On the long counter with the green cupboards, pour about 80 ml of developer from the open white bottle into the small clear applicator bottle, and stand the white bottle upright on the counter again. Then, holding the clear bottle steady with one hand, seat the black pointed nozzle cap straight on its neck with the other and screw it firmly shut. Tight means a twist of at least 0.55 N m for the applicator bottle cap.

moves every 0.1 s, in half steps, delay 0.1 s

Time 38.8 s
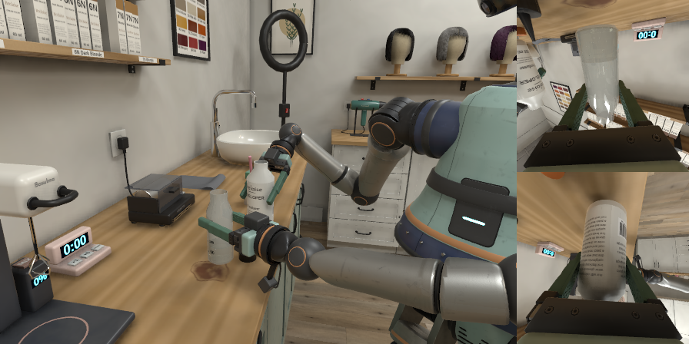C516 R503581446457560432585500447070e588585482 L482573408428500570430500428053e583559325

R500538500
R500520500500500500510
R500506500
hold
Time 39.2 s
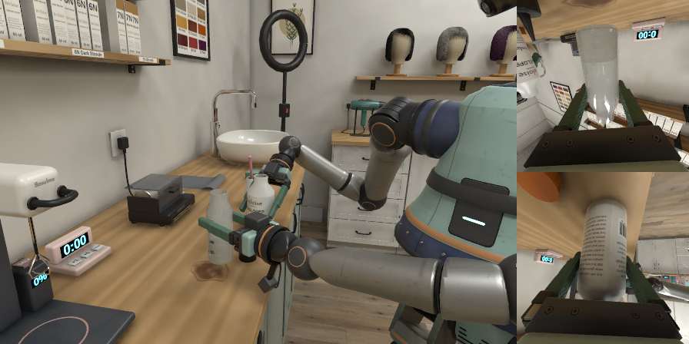C516 R503587446457560432585500447080e590586480 L482573408428500570430500428053e583559325

R500500500
R500498502
R507488513 L504500499
R518474529 L510502498
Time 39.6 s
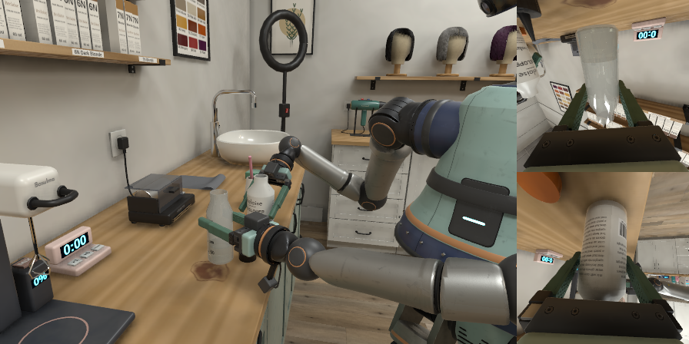C516 R503586447457560432585500447080e591586481 L482573408428500570430500428053e583559325

R534454551 L519504495
R546436567502500500493 L528508495
R542426559505494497500e509444560 L538514494
R530420538513486495493e498416581 L544514493
